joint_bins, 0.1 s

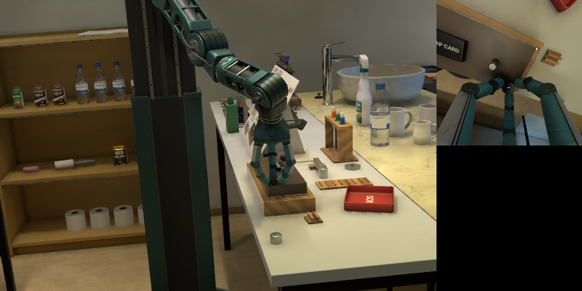R joints -31 42 36 25 -110 40, 441 264 912, -1 0 -100, 99 -13 -1, 23, tips 0 -20 153, 17 10 152, -17 10 153. Torso joints 828. Base. Camera 1803 53 1373, -96 6 -26, 8 99 -7

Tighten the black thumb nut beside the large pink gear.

128 128 129 129 129 130 13 128 131 127 127 127 127 129 128 126 128 128 128 128
